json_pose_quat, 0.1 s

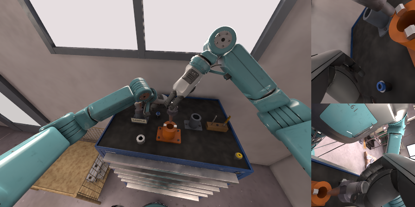R 425 -55 222, 21 25 -94, -76 65 0, 24, tips 16 26 125, 21 65 126, 4 65 125. L 550 3 73, 33 16 -93, -43 90 0, 34, tips 15 -13 124, 15 -81 125, 6 -43 74. Base. Camera 131 3 479, 75 3 -66, 4 -100 0
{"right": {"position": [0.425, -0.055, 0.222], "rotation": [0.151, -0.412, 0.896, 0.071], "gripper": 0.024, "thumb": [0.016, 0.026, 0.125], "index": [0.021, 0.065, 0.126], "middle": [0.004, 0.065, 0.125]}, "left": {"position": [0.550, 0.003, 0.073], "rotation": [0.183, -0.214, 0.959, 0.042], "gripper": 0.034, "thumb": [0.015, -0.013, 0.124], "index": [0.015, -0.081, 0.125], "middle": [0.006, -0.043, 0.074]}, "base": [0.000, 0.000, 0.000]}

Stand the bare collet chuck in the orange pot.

{"right": {"position": [0.424, -0.054, 0.216], "rotation": [0.147, -0.413, 0.897, 0.065], "gripper": 0.009, "thumb": [0.018, 0.054, 0.115], "index": [0.020, 0.046, 0.119], "middle": [0.004, 0.056, 0.122]}, "left": {"position": [0.550, 0.004, 0.073], "middle": [0.006, -0.043, 0.075]}}
